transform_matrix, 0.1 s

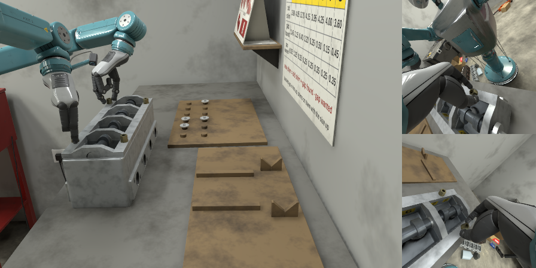R 496 -67 151, 0 0 -100, 22 -98 0, 9, tips 14 29 124, 16 64 125, 7 44 66. L 536 217 152, 0 0 -100, 74 67 0, 11, tips 16 -29 124, 16 -65 125, 6 -45 64. Base. Camera 702 -809 430, 9 92 -38, 99 -12 -4
right matrix: 0.976 0.217 -0.002 0.496 0.217 -0.976 -0.003 -0.067 -0.002 0.002 -1.000 0.151; gripper: 0.009; thumb: 0.014 0.029 0.124; index: 0.016 0.064 0.125; middle: 0.007 0.044 0.066
left matrix: -0.673 0.739 0.004 0.536 0.739 0.673 -0.001 0.217 -0.003 0.002 -1.000 0.152; gripper: 0.011; thumb: 0.016 -0.029 0.124; index: 0.016 -0.065 0.125; middle: 0.006 -0.045 0.064
base: 0.000 0.000 0.000

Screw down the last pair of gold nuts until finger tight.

right matrix: 0.860 0.510 0.000 0.496 0.510 -0.860 -0.003 -0.068 -0.002 0.003 -1.000 0.151; gripper: 0.011; thumb: 0.015 0.029 0.124; middle: 0.006 0.044 0.072
left matrix: -0.870 0.493 0.003 0.535 0.493 0.870 0.000 0.218 -0.003 0.002 -1.000 0.151; thumb: 0.015 -0.029 0.124; index: 0.015 -0.064 0.126; middle: 0.006 -0.044 0.070
